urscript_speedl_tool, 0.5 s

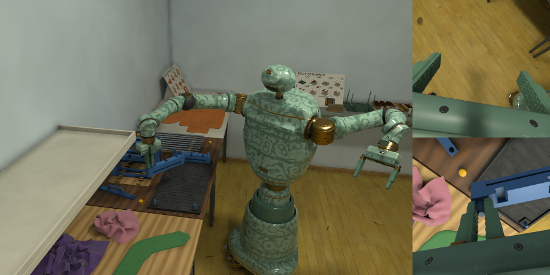R -257 798 1266, -1 100 -6, 73 5 68, 11. L 630 662 967, -44 78 -45, -57 15 81, 110. Base. Camera 1004, 1 46 89, 100 -2 0

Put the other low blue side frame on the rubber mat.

speedl(in_tool([-0.037, -0.010, 0.062, 0.05, -0.05, 0.71]), a=5) # right
rq_move(255) # right
speedl(in_tool([0.000, 0.000, 0.000, 0.00, 0.00, 0.00]), a=5) # left
rq_move(0) # left
set_base([0.000, 0.000, 0.000])
